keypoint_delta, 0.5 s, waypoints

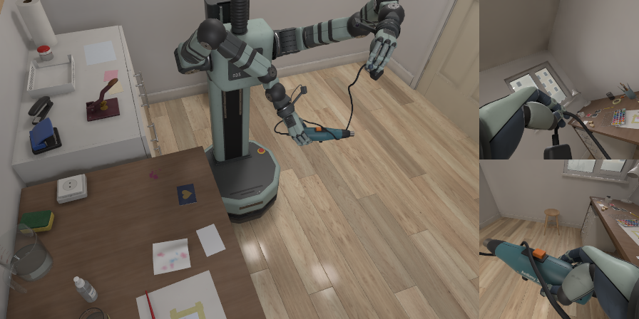R 245 859 892, 61 77 18, 6 17 -98, 38, tips 14 12 104, 19 64 105, 7 61 106, -10 61 102. L 340 500 779, -40 70 -59, 8 67 74, 0, tips 11 -46 99, 18 -37 103, 4 -31 99, -10 -38 103. Camera 1025, 0 74 67, 100 0 0

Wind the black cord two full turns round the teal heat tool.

R510445579500502486511487516t508560460i498460482m498475489r500492498 L468602391496511519497514516t511463461i496529478m501506496r500500500
